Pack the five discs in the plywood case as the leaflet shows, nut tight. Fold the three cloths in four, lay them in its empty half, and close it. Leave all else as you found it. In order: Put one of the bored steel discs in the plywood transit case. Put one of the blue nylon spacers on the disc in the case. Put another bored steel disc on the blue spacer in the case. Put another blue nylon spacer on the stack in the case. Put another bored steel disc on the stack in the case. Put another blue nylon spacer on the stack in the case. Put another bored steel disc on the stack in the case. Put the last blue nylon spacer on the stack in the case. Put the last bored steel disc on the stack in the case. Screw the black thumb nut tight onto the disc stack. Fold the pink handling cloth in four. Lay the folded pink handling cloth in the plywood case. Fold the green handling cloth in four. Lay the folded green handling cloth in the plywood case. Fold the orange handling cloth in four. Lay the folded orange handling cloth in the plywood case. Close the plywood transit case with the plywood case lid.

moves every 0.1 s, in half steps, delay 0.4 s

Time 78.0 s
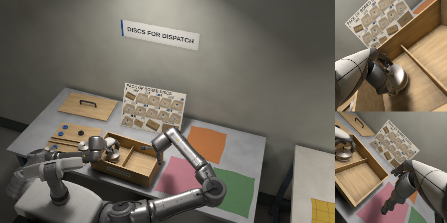C543 R498827520500600500503500600104t509490633i525612635m506613635r489613631e556782430 L428870554502600503460504409068t512492634i526408636m507407636r489453560e332844517

L498508499t500485499e499498502
L498506499t500485499
L498504499t500485499
Lt500485499
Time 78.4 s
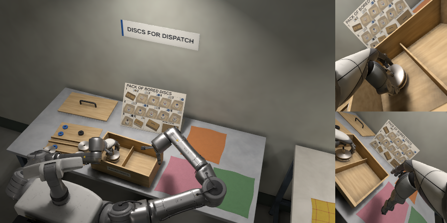C543 R498827520500600500503500600104t509490633i525612635m506613635r489613631e556782430 L428872554502600503460504408068t512492634i526408636m507407636r489453560e332845516

Lt500485499
Lt500485499
Lt500485499
Lt500485499
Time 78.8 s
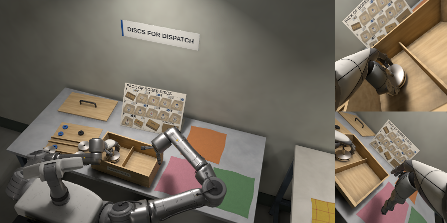C543 R498827520500600500503500600104t509490633i525612635m506613635r489613631e556782430 L428874554502600503460504409068t512492634i526408636m507407636r489453560e331845516

Lt500485499
Lt500485499
L498498499t500492500i499504500m500504500
Lt500500501i500501500m500501500
Lt500501500i500499500m500499500
hold
Lt500500499i500498500m500499500
Lm500498500
Lt499504500i500495500m500495500
